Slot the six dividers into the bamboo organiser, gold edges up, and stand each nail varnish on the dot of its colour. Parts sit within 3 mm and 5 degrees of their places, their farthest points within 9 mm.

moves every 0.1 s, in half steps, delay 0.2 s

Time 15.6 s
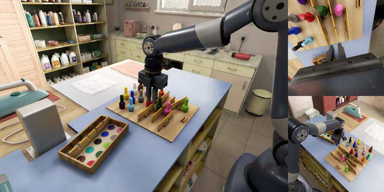C530 R511591397499600499583500444015e572499349

R558544569500504500500
R546562552
R528558531
R510542511
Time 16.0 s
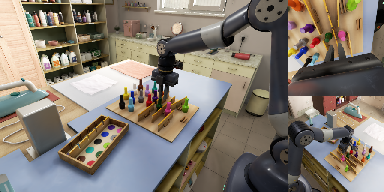C530 R524598413500600499581500441015e576500356

R503522501
hold
hold
hold
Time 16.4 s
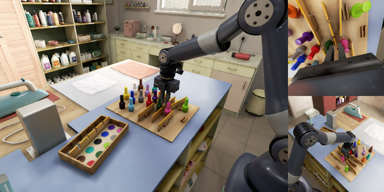C530 R527606416500600500581500441015e574503361

hold
hold
R499500498
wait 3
R502482499
R503466503500502500495
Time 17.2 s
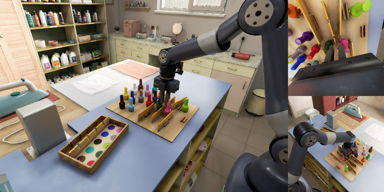C530 R526606415500600500581500441015e574503361

R510456511
R517460519
R520496523
R518536521
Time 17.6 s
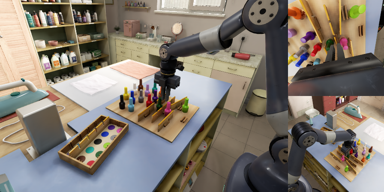C530 R527600417500600500580500440010e576501360

R511548513
R506540504
R502532499
R502530499
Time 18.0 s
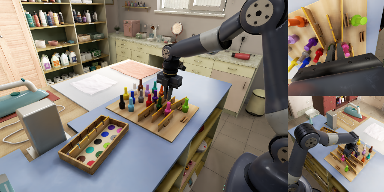C530 R530605421500600500580500440010e576503363

R500526500
R501522497
R501512497
R502504499
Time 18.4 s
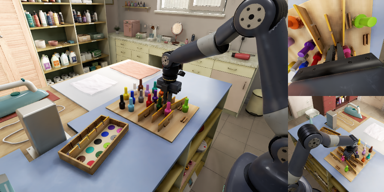C530 R530612421500600500580500440010e574505366

hold
R502498499500500500490
hold
hold
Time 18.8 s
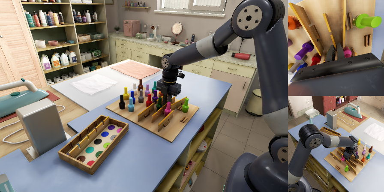C530 R530614421500600500580500440010e573506366

hold
hold
hold
R500484500
R500464500
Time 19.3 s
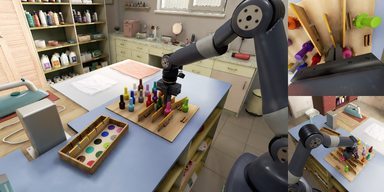C530 R530613421500600500580500440003e573506366

R500436500
R499414496
R484412484
R466426469500498500500
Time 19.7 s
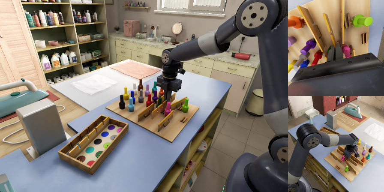C530 R530606421500600500580500440003e575503364

R443454452500496500500
R427480441500494500500
R420496435500492500500
R418500435500492500500
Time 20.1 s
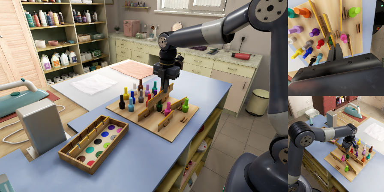C530 R523590415500600500581500442003e576500357

R420500435502492499500
R420498435502492499500
R420500435500492500500
R419500437500492500500
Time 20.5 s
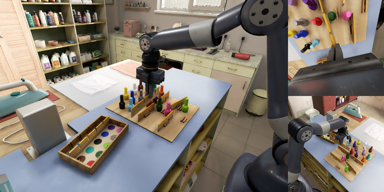C530 R504590400501600501584500447003e568502353

R421502436500490500500
R420504435503490501500
R420508435503490501500
R421514436500490500500
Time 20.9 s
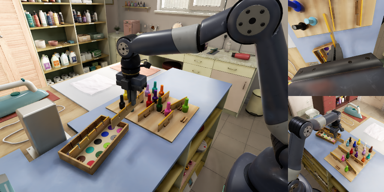C530 R486590386502600502588499452003e558506349

R427524441
R436534448
R458534466501500502500
R482530485
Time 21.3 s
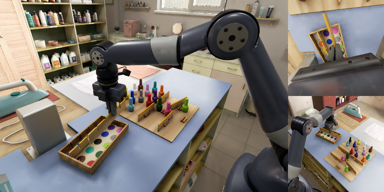C530 R469594372502600503591499458003e546514345

R496516495
hold
hold
hold
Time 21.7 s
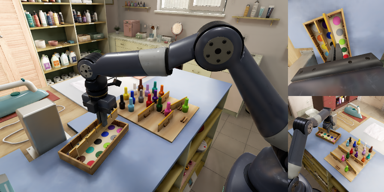C530 R462601367502600503591500458003e540519343

hold
hold
R505498502
R507496502
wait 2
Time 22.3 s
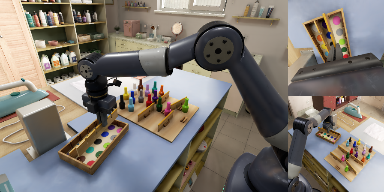C530 R462601367502600503591500458003e541519343

hold
R502506499500500500504
R500514500
R500518500501500502500
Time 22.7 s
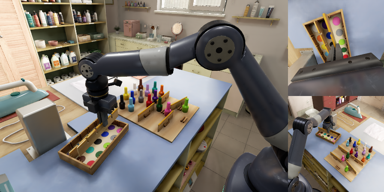C530 R463600367502600503591500458003e541518343

R502518499
R504514501
R503510501
R502506499
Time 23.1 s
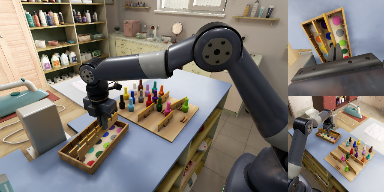C530 R463605367501600504591500458003e540519344

R501502497498500501500
R501504497496500501500
R502508499494500502500
R504512501
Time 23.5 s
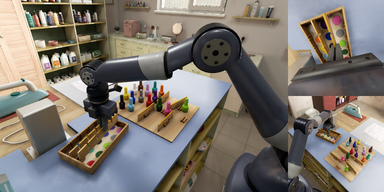C530 R462606367501600503591500458003e540520344

R505518502
R503528501501500502500
R503536501
R503534501
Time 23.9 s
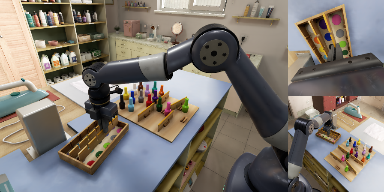C530 R463609367500600500591500458003e539521345

R502528499
R502524499
hold
hold
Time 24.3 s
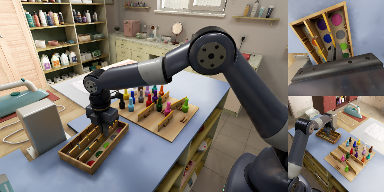C530 R462614367499600501591501458003e538522345

R503508501
R503500501499500498512
R503498501
hold
hold
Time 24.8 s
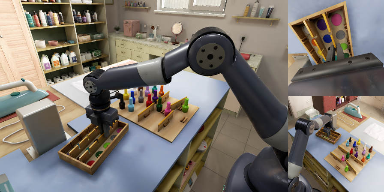C530 R462614367500600501591500458013e538522345

hold
hold
R504482501
R508464506
R528452526
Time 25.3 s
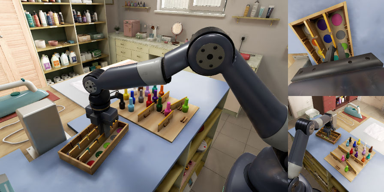C530 R462614367500600501591500458015e538522345

R550454546499502503500
R568464563498508501500
R576478573500512500500
R579490574500514500500
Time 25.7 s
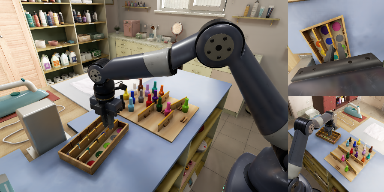C530 R468605373500600500591501458015e544517347

R579494574499514498500
R579498576499514498500
R579502576500514500500
R579506574500512500500
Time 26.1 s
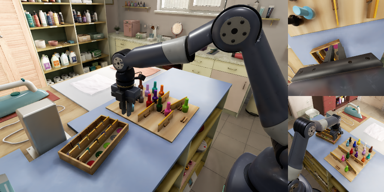C530 R484602389500600500586500449015e554510353

R572510568502510499500
R553516549
R531516527
R512510511
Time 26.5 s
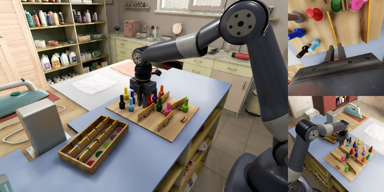C530 R501604405500600500581500441015e562508359

hold
R502500499
hold
hold
hold
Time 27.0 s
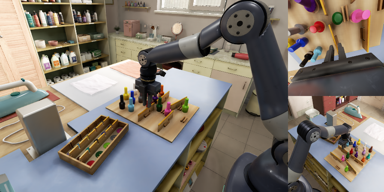C530 R505606409500600500580500441015e563508361

hold
R501500497
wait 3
R500512500498500501500
R501526502
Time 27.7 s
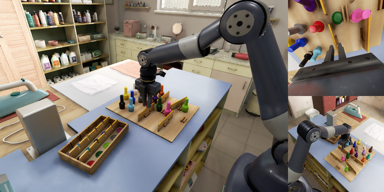C530 R505607409500600500580500441015e563508361

R501532502
R503526501
R502514499
R502504499
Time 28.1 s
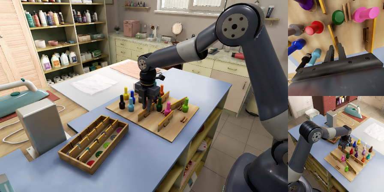C530 R504612409500600499580499441015e561510362

hold
R502498499500500500485
hold
hold
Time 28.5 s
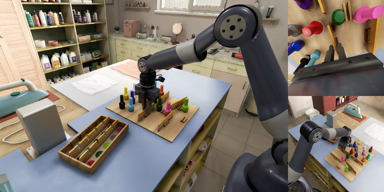C530 R504613409500600499580500441015e560511363

hold
hold
hold
R502480499
R498462494
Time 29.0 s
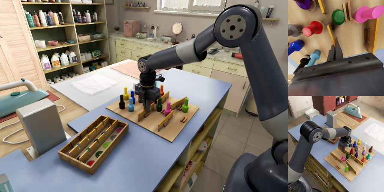C530 R504613409500600499580499441003e560511363

R479446476
R462440456500498500500
R456452452500488500500
R462474456500474500500
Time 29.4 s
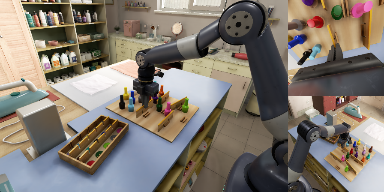C530 R501605406500600499581500441003e562508360

R468486462498466501500
R469490466498464501500
R472494467500462500500
R472494467501462502500
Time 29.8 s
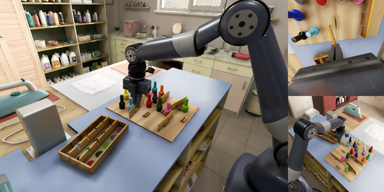C530 R492599396500600499591500458003e559508355

R472494467501462502500
R474494467500462500500
R472496467500462500500
R472496467498464501500
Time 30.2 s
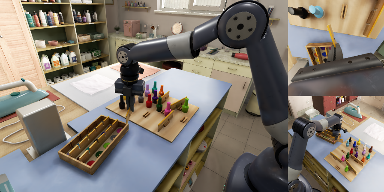C530 R486598389500600500599500486003e556508352

R471498466498464501500
R469498466501462502500
R469498464501462502500
R469496464500462500500
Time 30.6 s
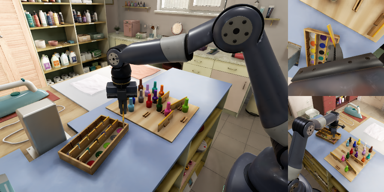C530 R479598382500600499599500515003e552510350

R469498464500462500500
R469500466500464500500
R472498467498464501500
R474500467498462501500
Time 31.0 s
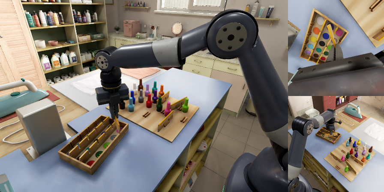C530 R471598374500600500590500543003e548513347

R472498469501462502500
R472498469501464502500
R472500469500462500500
R474500469500462500500
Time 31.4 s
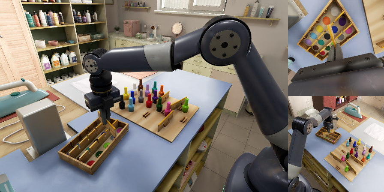C530 R464598367500600500575500567003e544516344

R472500467501462502500
R471500466499464503500
R462504456498472501500
R455508450500482500500
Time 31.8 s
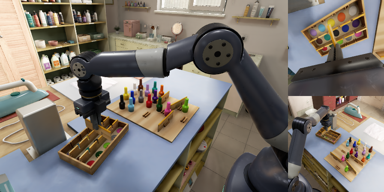C530 R458598359500600500552500585003e539520341

R462512456
R476514472500498500500
R490508489
R499502496
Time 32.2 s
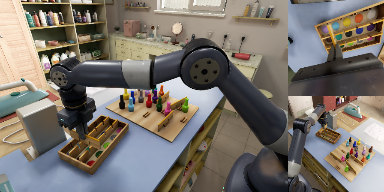C530 R449601350501600500542500591003e532527337

hold
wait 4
R504496501
hold
hold
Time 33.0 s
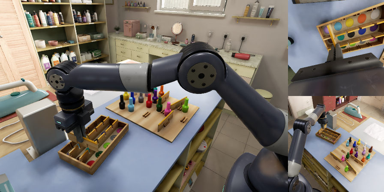C530 R448602349501600500542500591003e531529337

hold
R503502501501500502504
R500506500
R500510500
R502514499
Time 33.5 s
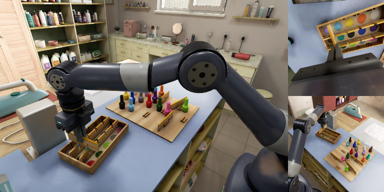C530 R448602349500600500542500591003e531529337

R504514501
R503514501
R503516501
R503516501
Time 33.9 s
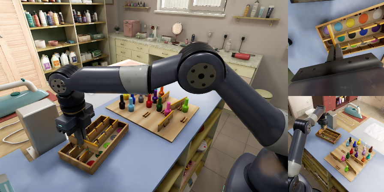C530 R448605349500600500542500591003e530530337

R503518501
R503526501
R503534501
R503538501
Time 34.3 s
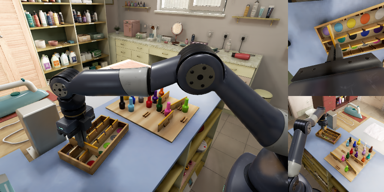C530 R448608349500600500542500591003e530530337

R502536499
R502530499500498500500
R503520501
hold
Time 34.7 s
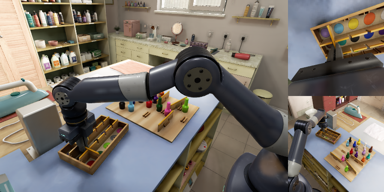C530 R448614349500600500542500591003e529532337

hold
R503510501
R503500501500500500512
hold
R502498499
hold
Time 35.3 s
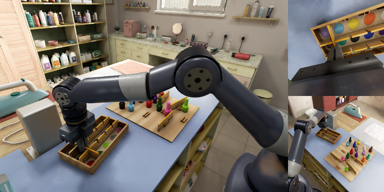C530 R448614349499600500542500591006e529532337

hold
hold
hold
R504480501
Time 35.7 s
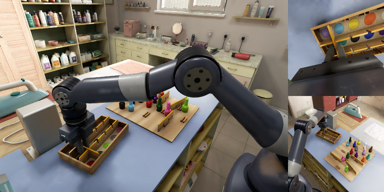C530 R447614349500600500542500591015e529532337

R507460502
R518442511500498500500
R536436519500494500500
R557448529500482500500
